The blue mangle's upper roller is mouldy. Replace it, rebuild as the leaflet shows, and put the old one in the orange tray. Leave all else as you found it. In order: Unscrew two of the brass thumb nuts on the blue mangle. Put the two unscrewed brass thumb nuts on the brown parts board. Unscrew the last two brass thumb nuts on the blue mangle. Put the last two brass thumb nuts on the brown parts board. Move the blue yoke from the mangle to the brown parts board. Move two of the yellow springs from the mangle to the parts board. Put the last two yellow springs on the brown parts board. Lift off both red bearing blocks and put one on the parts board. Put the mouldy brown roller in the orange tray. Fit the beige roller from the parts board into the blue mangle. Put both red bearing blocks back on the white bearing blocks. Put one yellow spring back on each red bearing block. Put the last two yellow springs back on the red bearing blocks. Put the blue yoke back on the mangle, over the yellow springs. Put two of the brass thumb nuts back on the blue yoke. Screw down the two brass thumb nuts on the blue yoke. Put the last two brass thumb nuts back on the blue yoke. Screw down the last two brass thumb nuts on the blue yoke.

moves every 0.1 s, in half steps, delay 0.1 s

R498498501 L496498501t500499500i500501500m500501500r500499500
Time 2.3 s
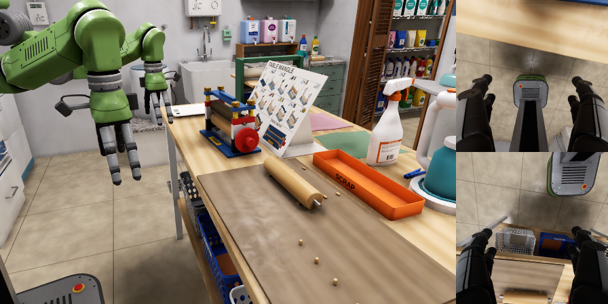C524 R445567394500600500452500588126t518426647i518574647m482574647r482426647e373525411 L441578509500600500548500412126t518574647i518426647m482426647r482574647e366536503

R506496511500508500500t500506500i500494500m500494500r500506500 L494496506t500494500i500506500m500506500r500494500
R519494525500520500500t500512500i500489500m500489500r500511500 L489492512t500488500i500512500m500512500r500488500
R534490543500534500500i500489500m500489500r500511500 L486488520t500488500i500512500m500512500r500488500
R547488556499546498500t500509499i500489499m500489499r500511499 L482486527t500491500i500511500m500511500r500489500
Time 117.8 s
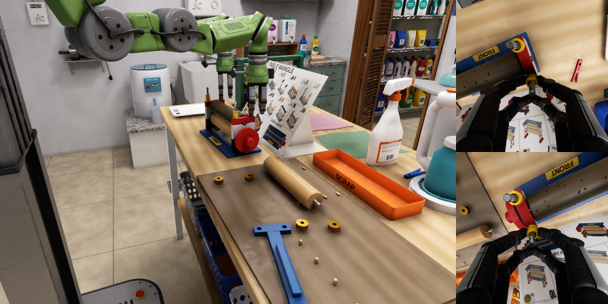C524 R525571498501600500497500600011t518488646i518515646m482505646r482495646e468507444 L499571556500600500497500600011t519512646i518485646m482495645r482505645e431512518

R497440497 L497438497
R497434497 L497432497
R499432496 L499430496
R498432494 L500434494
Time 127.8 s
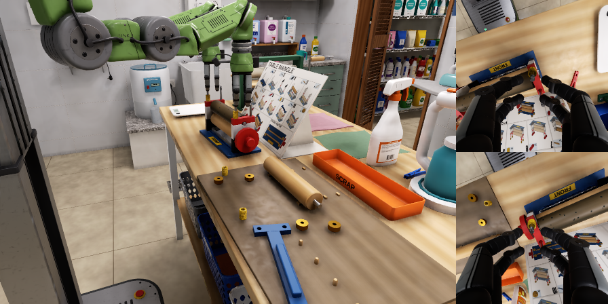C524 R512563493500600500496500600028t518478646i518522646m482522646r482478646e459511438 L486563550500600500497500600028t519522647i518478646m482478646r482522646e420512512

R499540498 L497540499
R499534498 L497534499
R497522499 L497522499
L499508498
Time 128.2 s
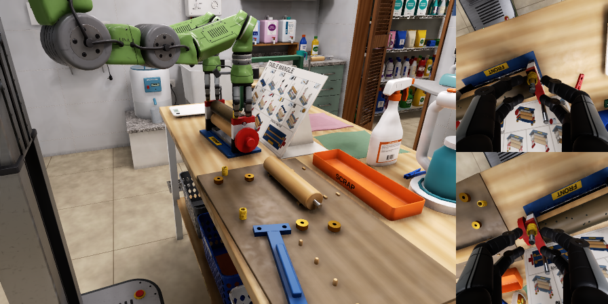C524 R512571493500600500497500600028t518478646i518522646m482522646r482478646e458515437 L486571550500600500497500600028t519522647i518478646m482478646r482522646e419516512

hold
hold
Rt500504500i500496500m500496500r500504500 L497498497t500495500i500504500m500505500r500495500
hold
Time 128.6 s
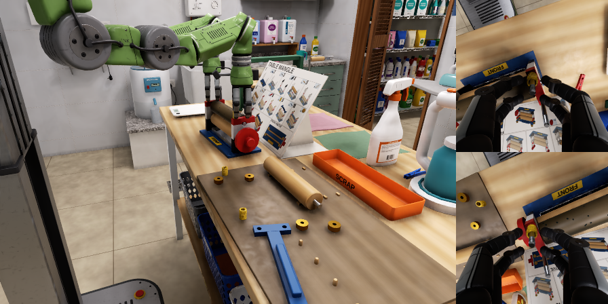C524 R512572493500600500497500600028t518478646i518522646m482522646r482478646e458516437 L486572550500600500497500600028t519522647i518478646m482478646r482522646e419517512

Rt500504500i500496500 Lt500495500i500504500
Rt500504500i500496500m500496500r500504500 Lt500495500i500504500m500505500r500495500
Rt500504500i500496500m500496500r500504500 Lt500495500i500504500m500505500r500495500
Rt500504500i500496500m500496500 Lt500495500i500504500m500505500
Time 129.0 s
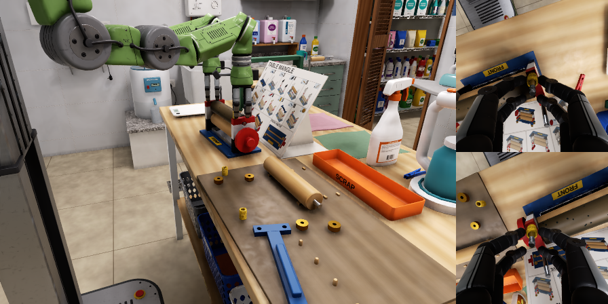C524 R512572493500600500497500600018t518483646i518517646m482517646r482483646e458516437 L486572550500600500497500600016t519515647i518483646m482484647r482516646e419517512

Rt500504500i500496500m500496500r500504500 Lt499500500i500504500m500505500r500495500
Rt500499500i500501500m500496500r500504500 Li500499500m500505500r500495500
Rm500496500 Lm500505500r500495500
Rm500496501r500504501 Li500499500m500505500r500495500
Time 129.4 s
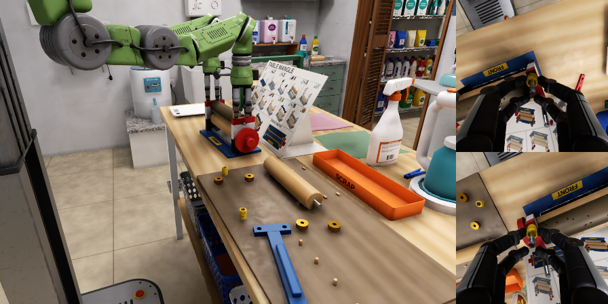C524 R512572493500600500497500600015t518485647i518516647m482512646r482487646e458516437 L486572550500600500497500600015t518515647i518484647m482490647r482510647e419517512

Rm500496500r500504500 Lt501499500m500505500r500495500
Rm500495500r500504500 Lt501497499i500504499m500503499r500497499
Rm500494500r500505500 Lt500491497i500512496m500510495r500490495
Rr500505500 Lt500486494i500519492m500517490r500483490
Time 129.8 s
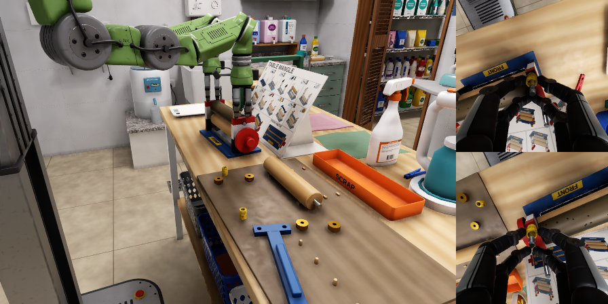C524 R512572493500600500497500600017t518484646i518517647m482508647r482491646e458516437 L486572550500600500497500600014t519514647i518484647m482493647r482507647e419517512

Rt500503499i500496498m500496498r500504498 Lt500486494i500520491m500518490r500482490
Rt500509497i500488496m500489494r500511494 Lt500486494
Rt500504500i500496500m500498499r500503499
Rt500502499i500497499m500494498r500506498
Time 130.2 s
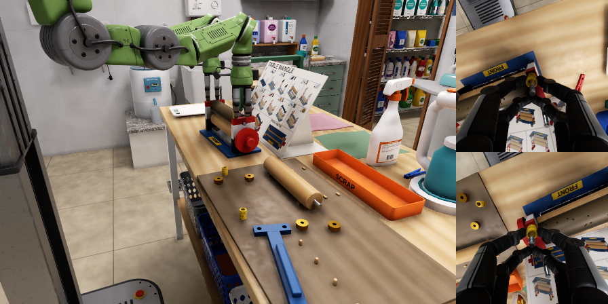C524 R512572493500600500497500600012t518486646i518515646m482505646r482494646e458516437 L486572550500600500497500600011t518513646i518486646m482495645r482505645e419517512

Rt500506497i500490496m500487494r500513494
Rt500512494i500482491m500479489r500520489
R499488496i500482492r500520489 L499486498
R499468496 L499466498
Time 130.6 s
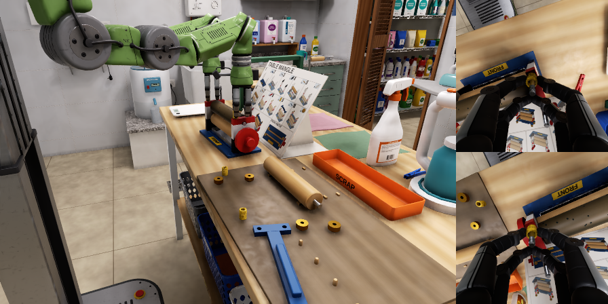C524 R512572493500600500497500600011t518486645i518514645m482505646r482494646e458516437 L486572550500600500497500600011t518513646i518486646m482495645r482505645e419517512

R497448497 L499448496
R497436497 L497436497
R497430499 L497430497
R499432498 L499430496
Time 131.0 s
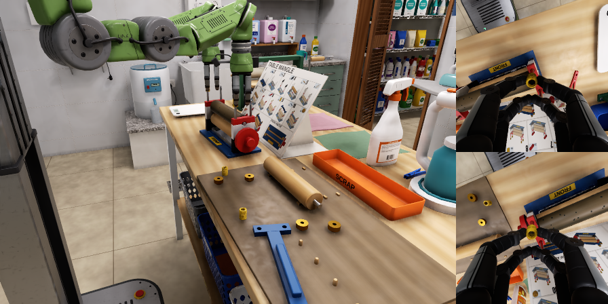C524 R512560493501600501497499600011t518486645i518514645m482505646r482494646e458511437 L486560550500600500497500600011t518513646i518485646m482495645r482505645e419513512

R502440487 L504440488
R506458468 L510460469
R512480443 L515480442
R516498418 L524496417
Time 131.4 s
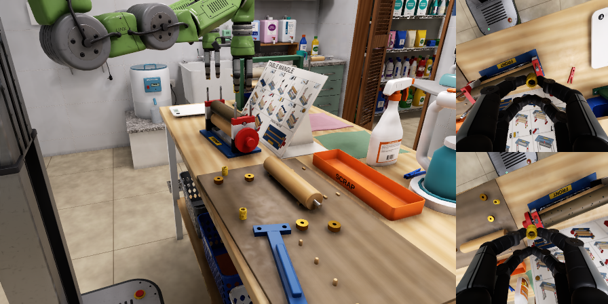C524 R513550489501600501497499600011t518486645i518514645m482505646r482494646e458505436 L488550546500600500497500600011t518513646i518485646m482495645r482505645e421506511

R519506402 L529504403
R521510397 L530508398
R522510399 L528508399
R520510402 L529510401
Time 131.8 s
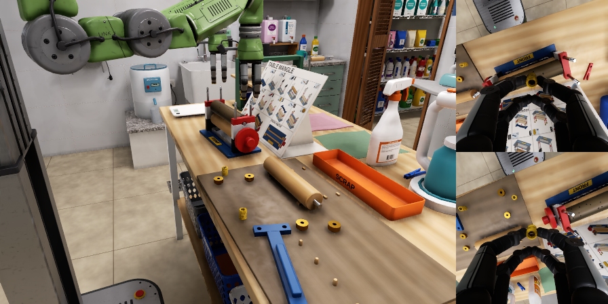C524 R518551468500600501496499600011t518486645i518514645m482505646r482494646e456508426 L494551525500600501497499600011t518513646i518485646m482495645r482505645e422508505

R519510404 L530510405
R521510404 L530510405e521504469
R520510402 L529508403
R520510402 L529508403
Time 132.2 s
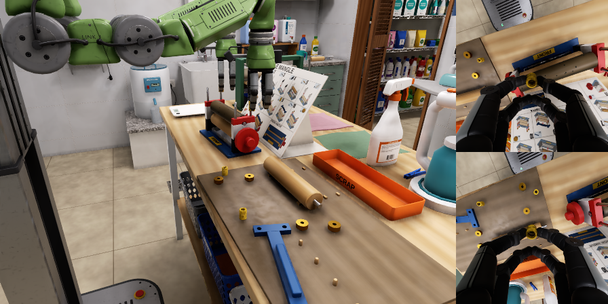C524 R523554447500600501496499600011t518486645i518514645m482505646r482494646e455511417 L501553504500600501497499600011t518513646i518485646m482495645r482505645e426510498

R519514404 L527512403
R517520405 L528518405
R515538416 L525534415
R514560431 L522558429
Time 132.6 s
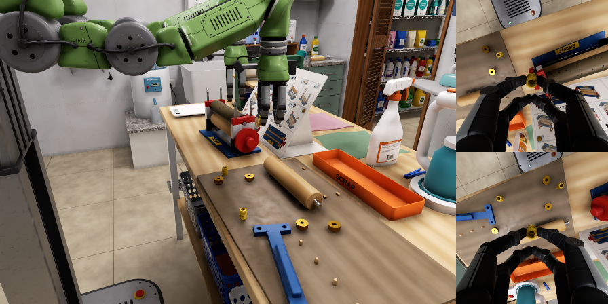C524 R527558426500600501496499600011t518486645i518514645m482505646r482494646e454514410 L508557484500600501497499600011t518513646i518485646m482495645r482505645e432511490

R511576447497500499500 L516576443
R509584454 L514586455
R506588458e500526494 L511590458e511528483
R507588459 L511590458
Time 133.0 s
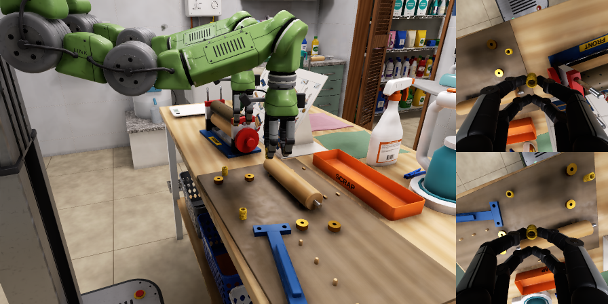C524 R530575414500600501496499600011t518486645i518514645m482505646r482494646e455522406 L512574471499600501497499600011t518513646i518485646m482495645r482505645e437518485

R505586460 L511586460
R506582462 L510584463
R506568468 L508572469
R503548480 L505552477
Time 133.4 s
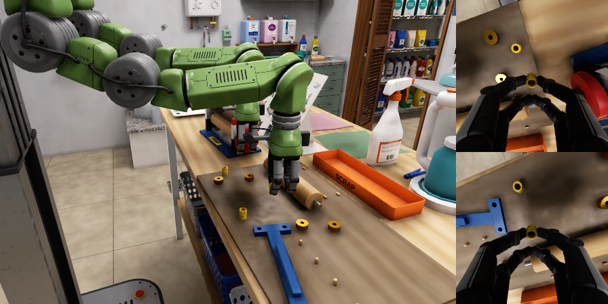C524 R532593405499600501496499600011t518486645i518514645m482505646r482494646e455528403 L515593462499600501497499600011t518513646i518485646m482495645r482505645e440522480

R501534491 L502536489
R497530497 L499530498
R496526501 L497526503
R496520501 L497522503
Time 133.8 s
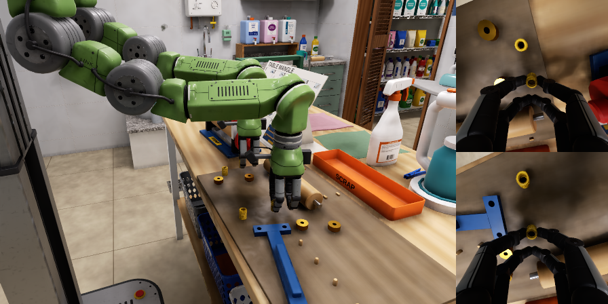C524 R533601403500600500496500600011t518486645i518514645m482505646r482494646e456531402 L516601459500600500497500600011t518513646i518485646m482495645r482505645e442523478

R499514503 L497514503
L498504501
Rt500506498i500492497m500490495r500510496 Lt500493497i500510496m500509496r500491496
Rt500499500i500499500m500499500r500501500 Lt500499500i500501500m500501500r500499500
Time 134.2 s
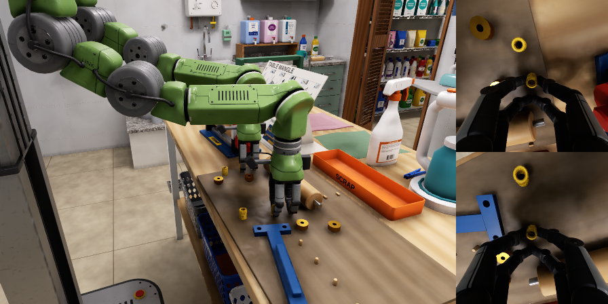C524 R533604403500600500496500600011t518487645i518514645m482505646r482494646e456532402 L516604459500600500497500600011t518513646i518485646m482495645r482505645e443524478

Ri500501500m500501500r500499500 Lt500501500i500499500m500499500r500501500
Rt500498500i500501500m500501500r500499500 Lt500502500i500499500m500499500r500502500
Rt500498500i500502500m500502499r500498499 Lt500502499i500498499m500498499r500502499
Rt500497500i500503500m500502500r500498500 Lt500503500i500498500m500498500r500502500
Rt500493501i500508501m500511500r500489500 Lt500507500i500492500m500488500r500512500
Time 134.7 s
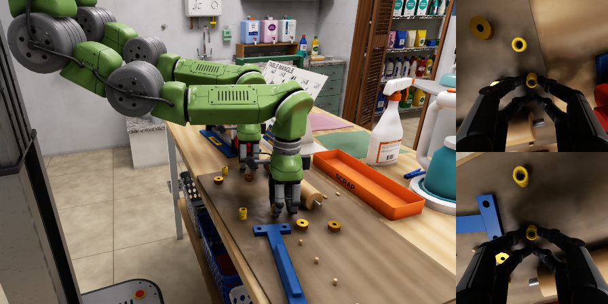C524 R533604403500600500496500600016t518484646i518516646m482507647r482492647e456532402 L516604460500600500497500600016t518515647i518483646m482493646r482508646e443524478

Rm500514500r500488500 Li500494501m500488501r500512501
Rt500497501i500504501m500512500 Lt500503500i500496500m500489501
Rt500501500i500500501r500494500 Li500501500r500505501
Rt500501500i500498500
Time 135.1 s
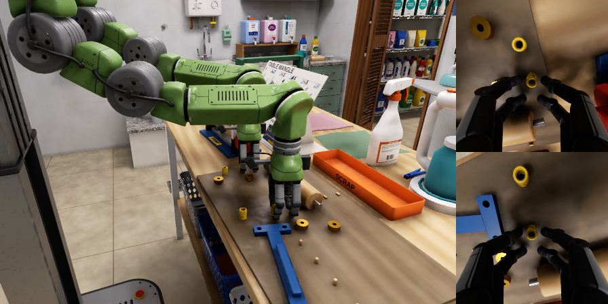C524 R533604403500600500496500600029t518478647i518523646m482518647r482482646e456532402 L516604459500600500497500600028t518521647i518477647m482482646r482519646e443524478

Lr500502500
Ri500499500 Lm500499500r500501500
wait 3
R496498501 L497500503
R495498504 L496500506
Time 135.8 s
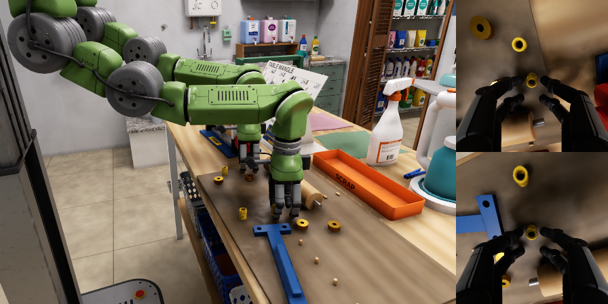C524 R533604403500600500496500600026t518479647i518521647m482521647r482479646e456532402 L516604460500600500497500600026t518521647i518479646m482479647r482521647e443524478

hold
hold
hold
R498484501 L496484501
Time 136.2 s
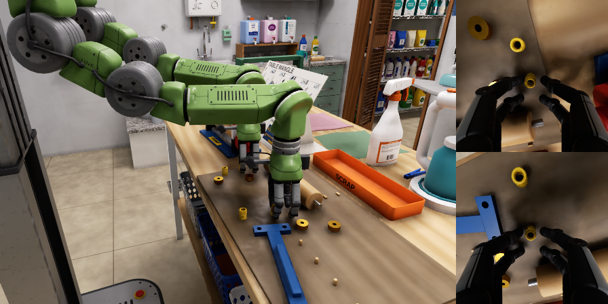C524 R533604404500600500496500600026t518479647i518521647m482521647r482479646e456532402 L516604460500600500497500600026t518521647i518479646m482479647r482521647e443524479

R498470501 L496470501
R496460501 L496462501
R496456501 L498456501
R498450501 L496446501
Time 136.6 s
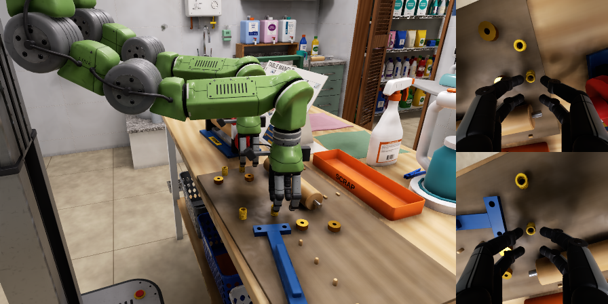C524 R533598404501600500496500600026t518479647i518521647m482521647r482479646e455530402 L516598460501600500497500600026t518521647i518479646m482479647r482521647e441524479

R496446501t500497500i500503500m500503500r500497500 L497434503500498500500t500503500i500497500m500497500r500503500
R498434505t500492500i500508500m500508500r500492500 L496418508501496502500t500509500i500492500m500492500r500508500
R496420508501502502500t500487500i500514500m500514500r500486500 L495402510501494502500t500514500i500486500m500487500r500514500
R495412510501504502500t500484500i500517500m500517500r500483500 L494396513501492502500t500517500i500483500m500483500r500517500
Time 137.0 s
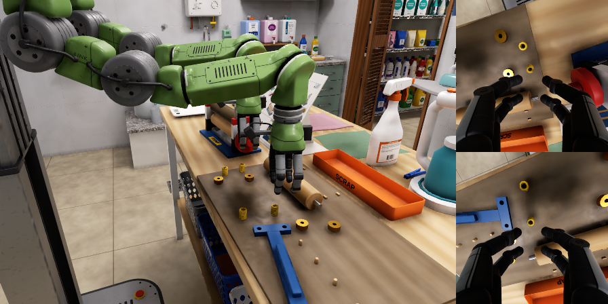C524 R533585404501600500497500600035t518474647i518525647m482525647r482475646e455527402 L516582461501600500495500600035t518526647i518475646m482475647r482525647e440521480

R495410510500504500500t500482500i500519500m500519500r500481500 L491396518501492502500t500518500i500481500m500481500r500519500
R494412513500504500500t500482500i500519500m500519500r500481500 L490400527501486502500t500518500i500481500m500481500r500519500
R495414515501506502500t500486500i500516500m500515500r500485500 L485412537501478502500t500514500i500485500m500484500r500516500
R492424531501512502500 L480442558501466502500
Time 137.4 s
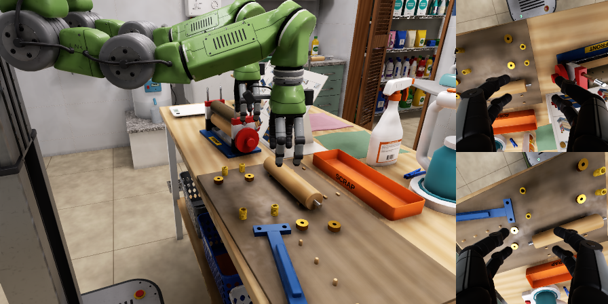C524 R532566406501600500500500600078t518452647i518547647m482547647r482453647e455518403 L514561465501600500486500599078t518548647i518453647m482453647r482547647e440514481

R488438551499518503500t500496500e507468514 L475472574501458502500
R484462569499524503500r500498500e507490521 L474492581501454502500i500498500
R483482578500530500500e502500523 L472498584501452502500
R482496581500532500500e498500524 L472500584501452502500
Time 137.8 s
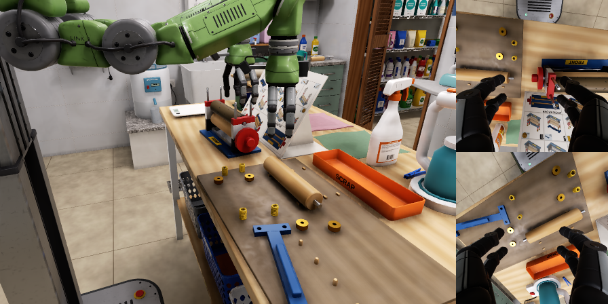C524 R530555418501600500515500599091t518447647i518554647m482553647r482447647e456512406 L510555481501600500456500590090t518553647i518447647m482446647r482554647e436513487

R482498581503530501500e500498525 L474498581500454500500
R481500579503530501500e502500525 L474500581500454500500
R483498578502530499500 L474500581501452502500
R484498580502530499500 L474500581501452502500e485496529
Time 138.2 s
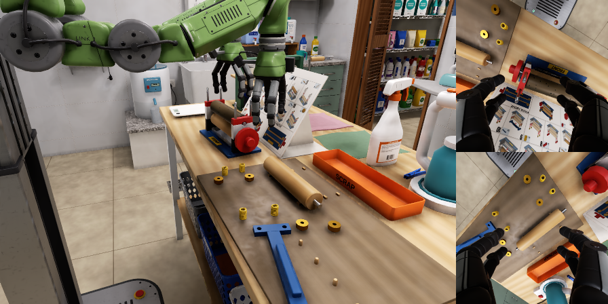C524 R526555435500600500538500593091t518446647i518554647m482553647r482447647e455512411 L504555498501600500428501569090t518553647i518447647m482446647r482554647e430515494

R482498581502530499500 L473500580501454502500e482490527
R481498579500532500500 L471498580500454500500e484494527
R481498579500532500500 L472498582502452499500e490504527
R483498578502530499500 L474500581503454501500e490496527
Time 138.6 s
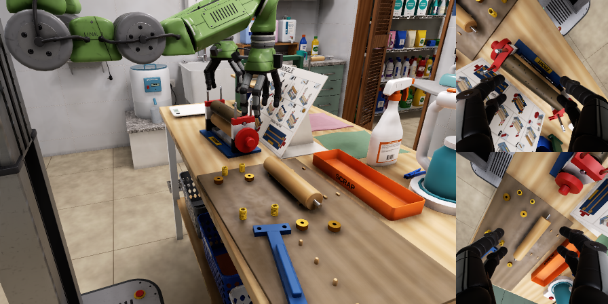C524 R523555452500600499558500581091t518446647i518554647m482553647r482447647e455509417 L498555516501600499408501539090t518553647i518447647m482446647r482554647e426515501

R483498578502530499500 L475500579501454502500e493492528
R483498578502530499500 L475498579500454500500
R483500578502530499500 L473498580500454500500
R483498578502530499500 L473500580501454502500
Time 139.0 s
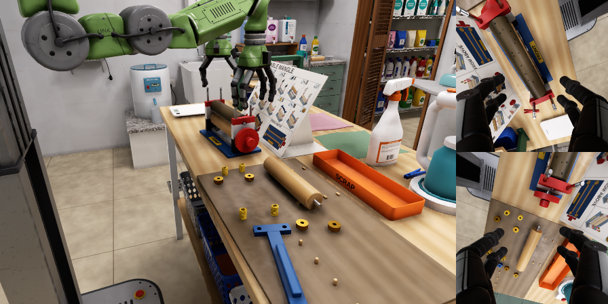C524 R520555470500600499575500566091t518446647i518554647m482553647r482447647e457506425 L493555533501600499400501505090t518553647i518447647m482446647r482554647e424515507

R482498576502530499500 L474500577503454501500
R485500571502528499500 L475500574502454499500
R486502562502524499500 L477500567502458499500
R488504544502518499500 L482504551500470500500
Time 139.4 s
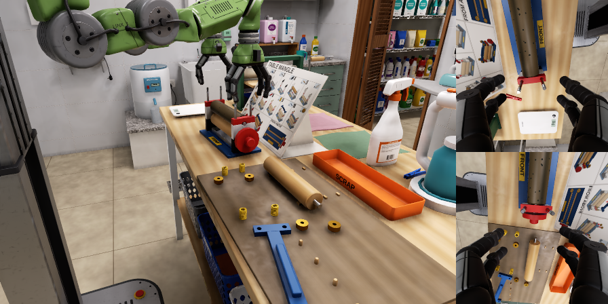C524 R517556486500600499588500548091t518446647i518554647m482553647r482447647e459502433 L488555550500600500404500471090t518553647i518447647m482446647r482554647e424516513

R492508526502512499500e506504517 L488508532500480500500
R495506510e505510509 L492506513e501502510
L496498501e501498502
L499494496502500499500e502498499
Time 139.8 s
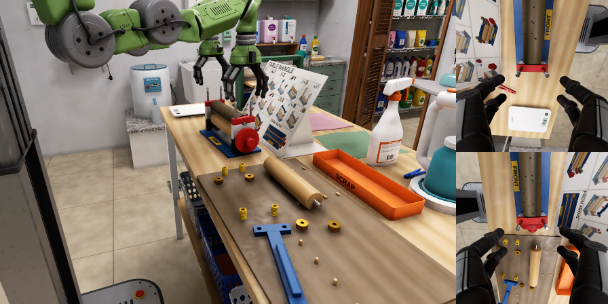C524 R515557492501600500591500541091t518446647i518554647m482553647r482447647e460502438 L486557557500600499409500459090t518553647i518447647m482446647r482554647e424517517

Le503500501
hold
hold
hold
